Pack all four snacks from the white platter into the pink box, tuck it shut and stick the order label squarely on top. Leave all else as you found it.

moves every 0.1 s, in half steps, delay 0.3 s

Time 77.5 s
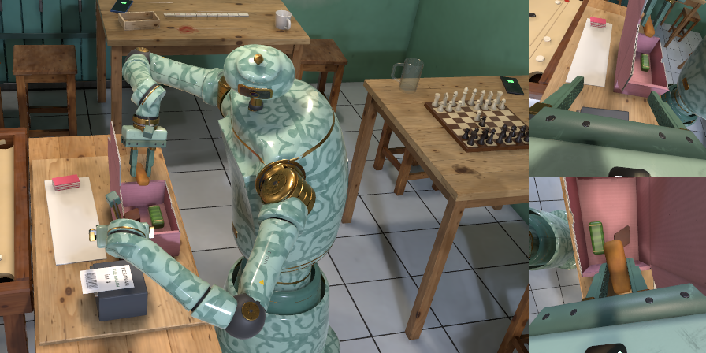C535 R449781640496595469409484462031e436742723 L447773571481557580597500523110e520772509

R511504433
R506500475
hold
hold
R498536481
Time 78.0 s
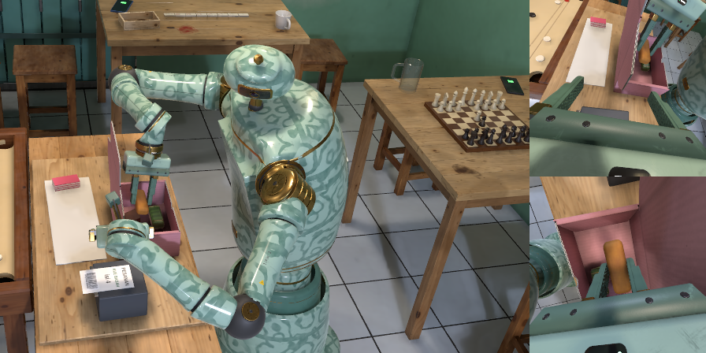C535 R453784612492595470405483473031e430742694 L447773571481557580597500523110e520772509

R496572464
R496594464500502500500
R497592477
R500572490
R503548497e506538501
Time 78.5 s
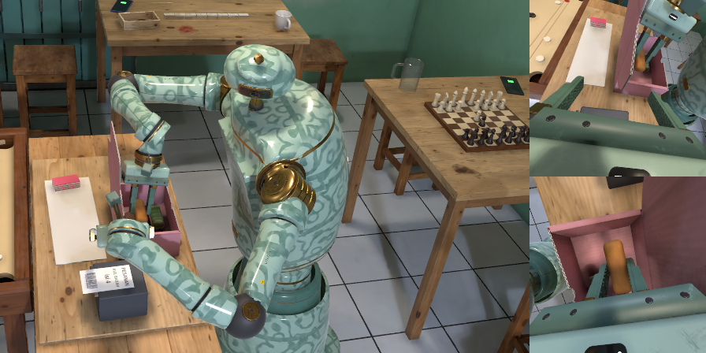C535 R453791608492595469405483473031e431747691 L447773571481557580597500523110e521772509

R502524500
hold
hold
R500502500500500500513
hold
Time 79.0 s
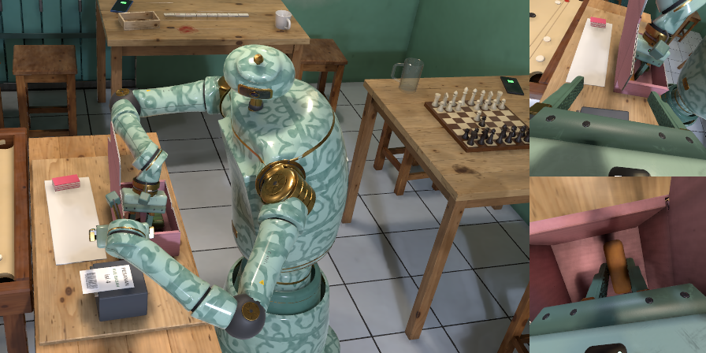C535 R452807604491595469405483474031e432757689 L447773571481557580597500523110e520772509

hold
hold
R502476509500502500500
R503438523500506500500
R505412540500514498500
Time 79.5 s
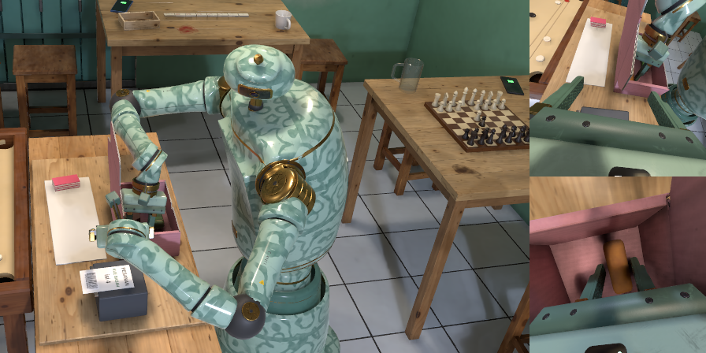C535 R452808604491595469405483474044e432758689 L447773571481557580597500523110e520772509

R506408555501522496500
R508414567503530495500
R508420575503532495500
R507424579503532495500
R504430583501532494500
